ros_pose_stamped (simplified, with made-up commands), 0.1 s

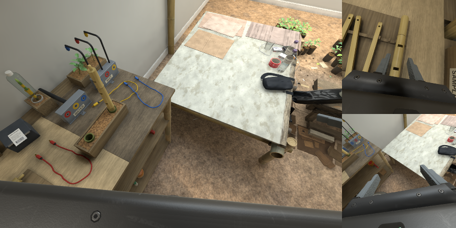R 423 -452 398, 69 37 -61, 48 -88 0, 110. L 80 730 87, -60 23 -76, 36 93 0, 45. Base. Head 5 57. Camera 119 6 794, 54 4 -84, 8 -100 0
right_pose: {position: {x: 0.4226, y: -0.4523, z: 0.3980}, orientation: {x: -0.871, y: -0.221, z: -0.426, w: 0.107}}
right_gripper: {position: 0.1100}
left_pose: {position: {x: 0.0802, y: 0.7301, z: 0.0865}, orientation: {x: -0.172, y: -0.923, z: -0.064, w: 0.337}}
left_gripper: {position: 0.0451}
base: {forward: 0.0000, left: 0.0000, turn_left: 0.000}
head: {pan: 0.081, tilt: 0.999}

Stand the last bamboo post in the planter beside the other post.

right_pose: {position: {x: 0.4229, y: -0.4523, z: 0.3981}, orientation: {x: -0.871, y: -0.221, z: -0.426, w: 0.107}}
left_pose: {position: {x: 0.0689, y: 0.7342, z: 0.0724}, orientation: {x: -0.172, y: -0.923, z: -0.064, w: 0.337}}
